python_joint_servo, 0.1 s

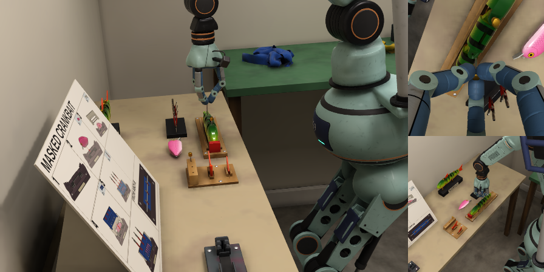R joints -9 14 120 -2 39 10, 387 66 955, 0 0 -100, 100 2 0, 3, tips 0 -9 146, 8 4 146, -9 5 146. Torso joints 274. Base. Camera 478 1419 1398, -5 -93 -38, -100 8 -6
arm.servo_j([-0.165, 0.242, 2.089, -0.035, 0.675, 0.174])
arm.gripper.move(0.003)
arm.move_thumb(0.000, -0.009, 0.146)
arm.move_index(0.008, 0.004, 0.146)
arm.move_middle(-0.009, 0.005, 0.146)
torso.move(0.274)
base.move(0.000, 0.000, 0.000)

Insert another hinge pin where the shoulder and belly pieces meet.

arm.servo_j([-0.161, 0.242, 2.113, -0.028, 0.645, 0.166])
arm.gripper.move(0.000)
arm.move_thumb(0.000, 0.004, 0.139)
arm.move_index(-0.009, -0.005, 0.134)
arm.move_middle(0.007, -0.004, 0.135)
